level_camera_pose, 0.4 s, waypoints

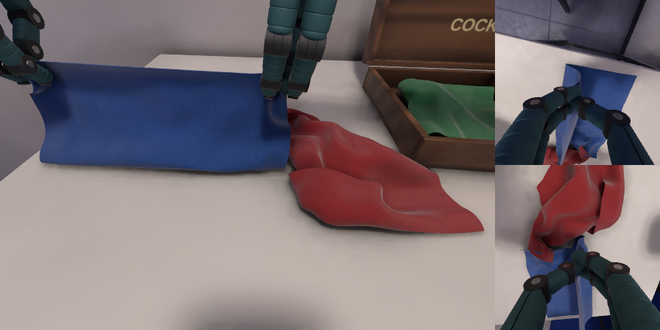R 33 85 214, -11 99 -2, -13 -3 -99, 0, tips 0 0 144, 12 1 146, -12 6 147. L -218 83 242, 10 99 -5, -5 5 100, 0, tips 0 -2 143, 12 -2 145, -12 -5 148. Base. Head 6 41. Camera 184, 0 66 75, 100 0 0
R508521304489599498487497401000t500500500i500500500m500500500 L446521311510599495495505600000t500500500i500500500m500500500 B500500500 E500500

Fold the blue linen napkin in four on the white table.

R509524309487599495487493401000t500522486i500482491m500478489 L446524316512599492495509599000t500481487i500516491m500522488
